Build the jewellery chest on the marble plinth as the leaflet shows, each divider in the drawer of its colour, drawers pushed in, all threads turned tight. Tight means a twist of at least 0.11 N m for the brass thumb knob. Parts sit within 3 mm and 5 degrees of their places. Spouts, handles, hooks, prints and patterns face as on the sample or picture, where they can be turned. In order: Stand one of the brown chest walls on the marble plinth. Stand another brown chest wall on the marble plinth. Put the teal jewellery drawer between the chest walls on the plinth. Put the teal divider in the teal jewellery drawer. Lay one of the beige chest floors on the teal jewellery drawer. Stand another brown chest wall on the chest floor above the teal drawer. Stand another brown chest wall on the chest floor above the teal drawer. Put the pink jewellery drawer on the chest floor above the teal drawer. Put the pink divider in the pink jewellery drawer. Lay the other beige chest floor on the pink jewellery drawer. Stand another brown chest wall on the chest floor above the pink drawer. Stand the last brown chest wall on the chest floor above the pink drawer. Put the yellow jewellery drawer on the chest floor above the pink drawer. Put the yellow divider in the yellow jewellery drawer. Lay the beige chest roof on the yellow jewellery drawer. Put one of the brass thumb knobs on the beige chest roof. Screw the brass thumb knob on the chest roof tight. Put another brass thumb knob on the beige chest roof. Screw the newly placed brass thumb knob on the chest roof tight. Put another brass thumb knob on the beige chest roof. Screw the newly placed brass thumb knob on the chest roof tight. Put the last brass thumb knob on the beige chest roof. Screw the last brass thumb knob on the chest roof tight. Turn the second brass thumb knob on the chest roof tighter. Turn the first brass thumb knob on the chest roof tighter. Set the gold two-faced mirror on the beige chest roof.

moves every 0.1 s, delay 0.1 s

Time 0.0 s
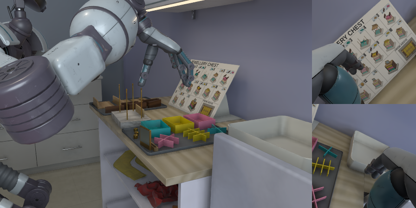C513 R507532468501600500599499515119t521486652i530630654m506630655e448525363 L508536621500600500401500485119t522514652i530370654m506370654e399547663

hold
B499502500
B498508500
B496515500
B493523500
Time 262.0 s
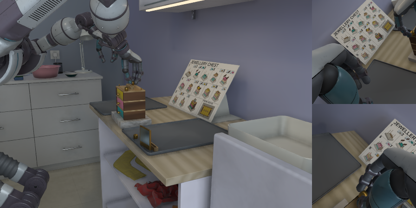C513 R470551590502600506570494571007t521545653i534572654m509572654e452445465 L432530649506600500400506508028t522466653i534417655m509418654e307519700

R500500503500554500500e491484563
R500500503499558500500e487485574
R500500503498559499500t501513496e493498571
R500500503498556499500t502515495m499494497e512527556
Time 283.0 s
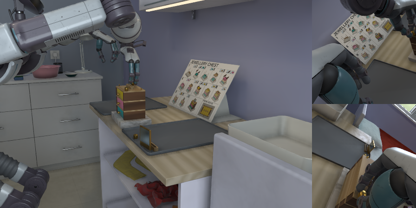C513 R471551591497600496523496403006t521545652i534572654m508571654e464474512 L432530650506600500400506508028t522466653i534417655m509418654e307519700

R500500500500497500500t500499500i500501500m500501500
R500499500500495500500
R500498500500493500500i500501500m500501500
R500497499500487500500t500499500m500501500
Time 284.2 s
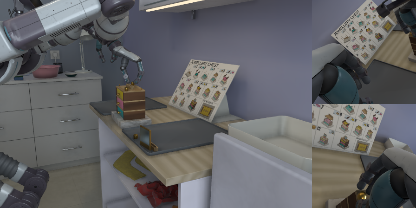C513 R470549591504600495599496489020t521538653i534578654m509578654e465466490 L432530650506600499401506508028t522466653i534417655m509418654e307519700

R500500497502442501500e503516428
R500500497502445501500
R501500497502448501500e499522441
R501501498502453501500e495510455
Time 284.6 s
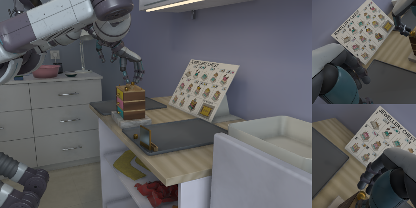C513 R470549590507600498577496563022t521537653i533579654m509579654e467471464 L432529650506600499401506508028t522466653i534417655m509418654e307519700

R502500499502460501500
R501500500501465501500
R502501500501467502500
R503500499501467502500
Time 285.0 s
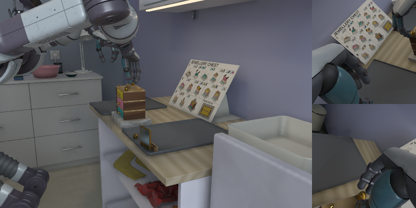C513 R470549590507600502531496595022t521537653i533579654m509579654e465475451 L432530650506600499401506508028t522466653i534417655m509418654e307519700

R502501499501468502500
R502500500500468501500e509535500
R501501500500466501500
R501500501500465501500e511539514
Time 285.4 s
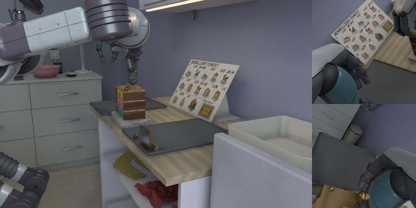C513 R472549589506600505486496599022t521537653i533579654m509579654e468487448 L432530649506600500401506508028t522466653i534417655m509418654e307519700

R502501501500462502500
R502500501499457501500e512534536
R501502502499452501500e511526545
R501500503499447501500
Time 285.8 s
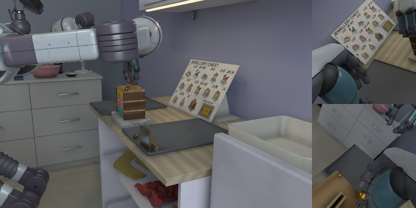C513 R472549589503600507435497576022t521537653i533579654m509579654e472503456 L432530649506600500400506508028t522466653i534417655m509418654e307519700

R501500503499443501500e507512565
R500500503498442501500e503498569
R500500503498442500500e499490568
R499500503498442500500e495482564
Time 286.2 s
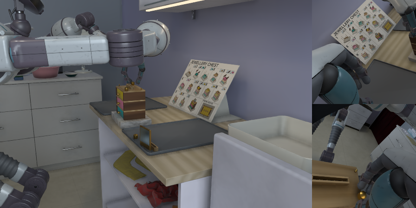C513 R472549590497600507400497508022t521537653i533579654m509579654e475508479 L433530650506600500400506508028t522466653i534417655m509418654e307519700

R499501503498443499500e492476557
R499500503498446499500e488459549
R499500502498450499500e483443542 Le498499500
R499500501498456499500e481440533
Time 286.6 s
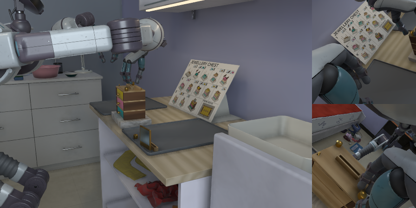C513 R472550591494600503424498435022t521537653i533579654m509579654e473499501 L433530650506600500400506508028t522466653i534417655m509418654e307519700

R498501501498463499500e483455525
R499501501499473499500e488472516
R500502500499482499500e493485509
R501502499499491499500
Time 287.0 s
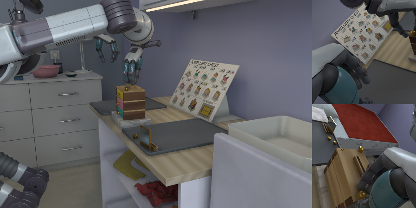C513 R472551591495600499462497408022t521537653i533579654m509579654e466480511 L432530650506600500400506508028t522466653i534417655m509418654e307518700

R500500500
hold
hold
Rt501502500m500499500
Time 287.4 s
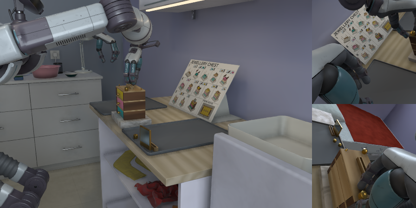C513 R472551591495600498466497406022t521537653i533579654m509579654e466479512 L432530650506600500400506508028t522466653i534417655m509418654e307518700

Rt501506500i500496500m500496500
R500500500500501500500m500495500
R500500500500502500500t500505500i500496500m500495500
R500500500500503500500t500505500i500495500m500495500
R500500500500504500500t499500500m499500500
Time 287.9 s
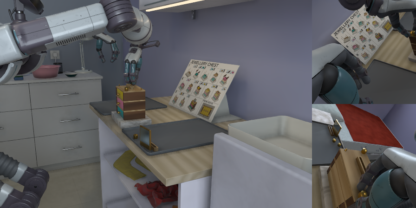C513 R472551591496600498465497406012t522542654i533575654m509574655e466479512 L432530650506600500400506508028t522466653i534417655m509418654e307518700

R501500500500506500500t500503499i500499500m500498499
R501500500501512500500t501512496i499496498m500495497e505511493
R501500499501520500500t502517495i499494498m500492497
R501501498500534500500t502516495i499493497
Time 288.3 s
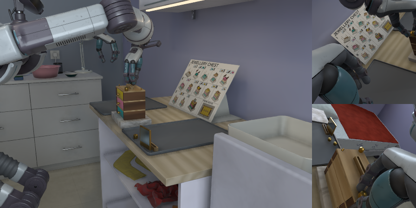C513 R472551591496600499456497410009t521544653i534574655m509573654e466481511 L432530650506600500401506508028t522466653i534417655m509418654e307519700

R501500498500548500500t502517494i499493497m499492497e508506475
R501500497500556500500t502519493i498492497
R501500497501558501500t503520493i498491497m499491496
R500500497501558501500t503521492i498489496e511519440 Le499500500
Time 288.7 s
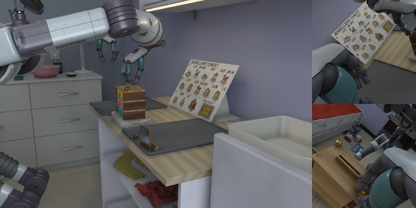C513 R472551591497600502413498451006t521546653i534573654m508572654e470484501 L432530650506600499401506508028t522466653i534417655m509418654e307518700

R500500497501558501500e510528433
R499500497501558501500
R498499497502558500500e497499432
R497499497502557500500e490479437 Le501503501
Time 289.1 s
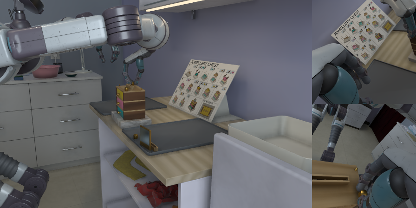C513 R473551590499600504405498530005t519547652i534573654m508571654e473491477 L433530650506600499401506508028t522466653i534417655m509418654e307518700

R497499498502556500500
R497499499502550501500e481456462
R497499500502543500500t507520493i497489496m500491496
R498499500501538499500
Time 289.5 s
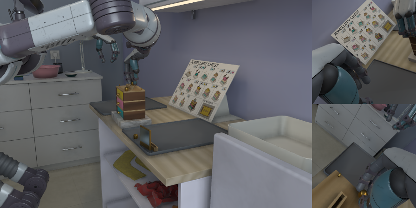C513 R472551589503600504452498588005t518547652i535573654m508571654e468479457 L432529650506600499401506508028t522466653i534417655m509418654e307519700

R498499500501533499500e475443501
R498499501501529499500e477451507
R499499501501525500500t508520493m500492496e478456512
R499499501501523500500e477457518
